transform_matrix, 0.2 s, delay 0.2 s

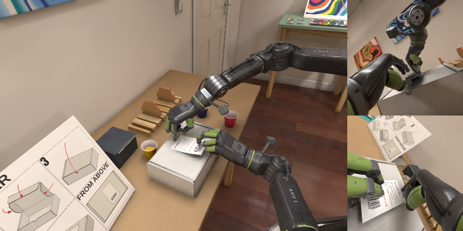R 658 13 87, 21 14 -97, 79 55 25, 0, tips 21 44 80, 17 50 125, 6 44 74, -10 40 67, -22 39 60. L 556 43 110, 86 -20 -47, -47 0 -88, 20, tips 15 -27 125, 23 -62 126, 6 -62 125, -10 -40 66, -21 -39 59. Base. Camera 473 565 614, 26 -76 -60, -96 -29 -5
right matrix: -0.571 0.793 0.211 0.658 0.821 0.554 0.138 0.013 -0.007 0.253 -0.968 0.087; gripper: 0.000; thumb: 0.021 0.044 0.080; index: 0.017 0.050 0.125; middle: 0.006 0.044 0.074; ring: -0.010 0.040 0.067; little: -0.022 0.039 0.060
left matrix: -0.182 -0.474 0.861 0.556 -0.979 0.003 -0.205 0.043 0.094 -0.880 -0.465 0.110; gripper: 0.020; thumb: 0.015 -0.027 0.125; index: 0.023 -0.062 0.126; middle: 0.006 -0.062 0.125; ring: -0.010 -0.040 0.066; little: -0.021 -0.039 0.059
base: 0.000 0.000 0.000

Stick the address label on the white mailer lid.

right matrix: -0.570 0.798 0.198 0.656 0.822 0.556 0.126 0.011 -0.010 0.234 -0.972 0.077; thumb: 0.021 0.045 0.080; index: 0.018 0.043 0.122; little: -0.022 0.039 0.061
left matrix: -0.181 -0.477 0.860 0.550 -0.979 0.002 -0.205 0.045 0.096 -0.879 -0.468 0.109; gripper: 0.016; thumb: 0.015 -0.031 0.125
